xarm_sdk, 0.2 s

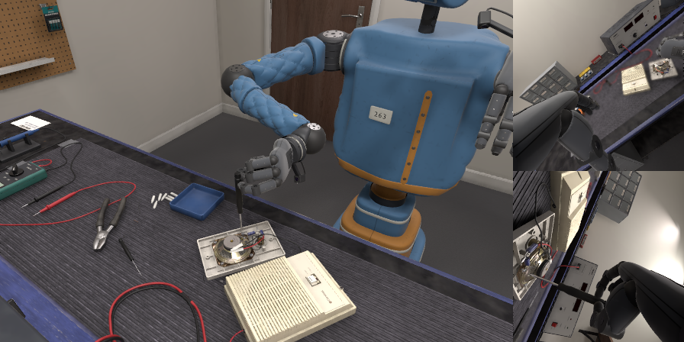R 657 -186 149, 72 -68 -15, 69 67 26, 0, tips 18 34 108, 25 55 109, 6 45 64, -14 43 56. L 439 201 280, 0 0 -100, -100 0 0, 96, tips 17 13 122, 29 -106 123, 6 -107 125, -18 -107 121. Camera 1105 159 548, -69 -46 -55, -55 83 0
right.set_servo_cartesian([657.3, -185.6, 149.4, 120.1, 72.6, 75.4])
right.set_gripper_position(0)
right.move_thumb(17.5, 33.8, 108.1)
right.move_index(24.7, 55.0, 108.9)
right.move_middle(5.6, 44.7, 63.7)
right.move_ring(-13.6, 43.2, 56.4)
left.set_servo_cartesian([438.8, 201.4, 280.3, 179.9, 0.1, -89.9])
left.set_gripper_position(850)
left.move_thumb(16.9, 12.6, 122.0)
left.move_index(29.1, -106.0, 123.5)
left.move_middle(5.6, -106.9, 124.6)
left.move_ring(-18.0, -107.0, 121.0)

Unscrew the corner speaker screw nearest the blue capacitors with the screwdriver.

right.set_servo_cartesian([657.2, -185.7, 148.2, 122.9, 72.1, 63.9])
right.move_thumb(20.5, 47.3, 101.6)
right.move_index(23.7, 41.5, 99.4)
right.move_ring(-13.5, 43.3, 56.4)
left.set_servo_cartesian([438.7, 201.8, 280.1, 179.9, 0.1, -89.9])
